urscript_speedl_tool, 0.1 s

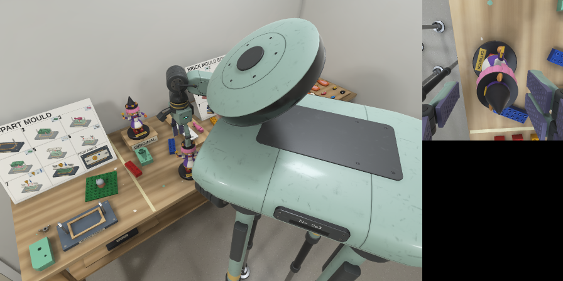R -112 620 704, 0 100 0, -53 0 85, 70. Base. Camera 840, 0 67 74, 100 1 0

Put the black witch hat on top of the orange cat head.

speedl(in_tool([0.239, -0.059, -0.091, 0.00, 0.00, 0.00]), a=5)
rq_move(106)
set_base([0.000, 0.000, 0.00])
